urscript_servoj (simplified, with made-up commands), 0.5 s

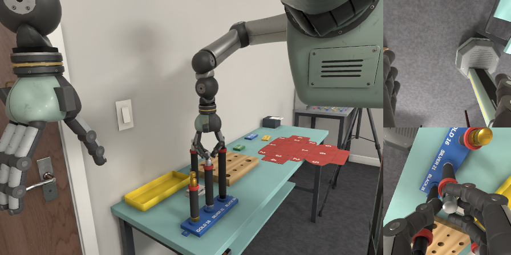R joints 92 30 -112 117 -71 -8 150, 419 -125 206, 0 -1 -100, 91 42 0, 19, tips 0 -15 145, 23 7 144, 0 21 148, -23 7 143. L joints 146 73 -144 121 -84 12 -138, 408 420 368, 0 0 -100, 0 -100 0, 126, tips 0 76 145, 23 -74 147, 0 -74 147, -23 -74 147. Torso joints 938. Base. Camera 60 624 524, 48 -84 -26, -87 -48 -4
right: servoj([1.6055, 0.5270, -1.9568, 2.0427, -1.2359, -0.1430, 2.6259])
right: rq_move(217)
right: set_thumb([0.000, -0.015, 0.145])
right: set_index([0.023, 0.007, 0.144])
right: set_middle([0.000, 0.021, 0.148])
right: set_ring([-0.023, 0.007, 0.143])
left: servoj([2.5552, 1.2745, -2.5108, 2.1125, -1.4587, 0.2148, -2.4164])
left: rq_move(0)
left: set_thumb([0.000, 0.076, 0.145])
left: set_index([0.023, -0.074, 0.147])
left: set_middle([0.000, -0.074, 0.147])
left: set_ring([-0.023, -0.074, 0.147])
set_torso([0.938])
set_base([0.000, 0.000, 0.0000])

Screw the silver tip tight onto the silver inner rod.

right: servoj([1.6811, 0.4891, -2.0511, 2.0345, -1.1532, -0.1023, 1.5020])
right: rq_move(193)
right: set_thumb([0.000, -0.025, 0.145])
right: set_index([0.023, 0.021, 0.147])
right: set_middle([0.000, 0.024, 0.147])
right: set_ring([-0.023, 0.021, 0.147])
left: servoj([2.5561, 1.2752, -2.5106, 2.1134, -1.4596, 0.2149, -2.4160])
set_base([0.000, 0.000, 0.0003])
